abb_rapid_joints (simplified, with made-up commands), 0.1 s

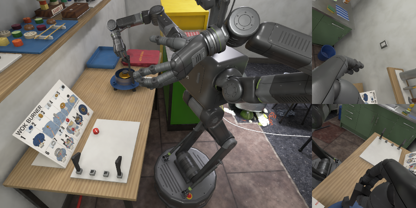R joints 32 103 -47 81 141 -94 -86, 230 -536 276, -29 12 -95, 34 94 1, 8, tips 12 34 124, 23 56 125, 4 57 125, -10 43 56, -22 42 51. L joints 17 125 31 124 -80 50 -29, 378 215 684, 68 -72 -16, -63 -68 36, 96, tips 15 12 123, 21 -106 124, 4 -106 125, -13 -107 122, -28 -104 102. Torso joints 381. Base. Camera 527 593 901, -30 -67 -68, -91 42 -1
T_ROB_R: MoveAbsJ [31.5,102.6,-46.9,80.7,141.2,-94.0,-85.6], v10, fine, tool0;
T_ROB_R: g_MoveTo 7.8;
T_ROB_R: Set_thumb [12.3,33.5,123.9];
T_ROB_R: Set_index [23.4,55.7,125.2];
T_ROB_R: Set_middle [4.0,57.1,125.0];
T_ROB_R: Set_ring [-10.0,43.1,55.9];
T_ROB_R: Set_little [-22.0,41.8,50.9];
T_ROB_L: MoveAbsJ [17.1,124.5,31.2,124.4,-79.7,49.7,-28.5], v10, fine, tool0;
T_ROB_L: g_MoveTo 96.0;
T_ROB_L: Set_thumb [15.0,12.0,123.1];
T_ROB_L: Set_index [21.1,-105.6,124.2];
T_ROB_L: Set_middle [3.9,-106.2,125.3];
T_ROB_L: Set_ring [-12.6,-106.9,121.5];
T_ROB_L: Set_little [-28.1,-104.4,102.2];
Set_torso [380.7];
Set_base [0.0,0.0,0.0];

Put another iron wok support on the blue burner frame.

T_ROB_R: MoveAbsJ [31.1,101.8,-47.6,72.1,136.3,-104.4,-99.5], v400, fine, tool0;
T_ROB_R: g_MoveTo 0.0;
T_ROB_R: Set_thumb [17.9,64.8,110.0];
T_ROB_R: Set_index [20.7,40.4,118.4];
T_ROB_R: Set_middle [5.6,42.4,117.3];
T_ROB_R: Set_ring [-10.2,42.6,55.7];
T_ROB_R: Set_little [-21.7,41.8,50.8];
T_ROB_L: MoveAbsJ [17.2,124.4,31.1,124.4,-79.7,49.8,-28.5], v10, fine, tool0;
Set_base [0.2,0.0,0.0];
